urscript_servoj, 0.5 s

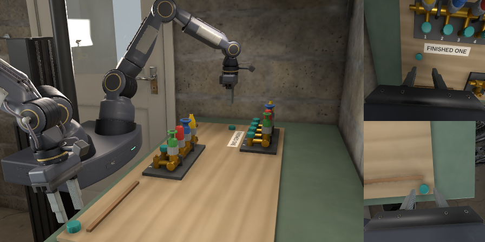R joints -56 -31 -89 135 -68 43 11, 258 -395 63, 20 0 -98, 1 -100 0, 46. L joints 1 28 -31 86 -4 60 -26, 461 429 144, 0 0 -100, 1 -100 0, 40. Torso joints 512. Base. Camera 715 -909 447, -32 91 -27, 94 33 -3
servoj([-0.9840, -0.5440, -1.5465, 2.3561, -1.1787, 0.7452, 0.1876]) # right
rq_move(148) # right
servoj([0.0218, 0.4852, -0.5471, 1.4958, -0.0712, 1.0536, -0.4541]) # left
rq_move(162) # left
set_torso([0.512])
set_base([0.000, 0.000, 0.0000])

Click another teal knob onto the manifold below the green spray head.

servoj([-1.0482, -0.5488, -1.6347, 2.3601, -1.2363, 0.7129, 0.2290]) # right
set_base([0.000, 0.000, 0.0001])
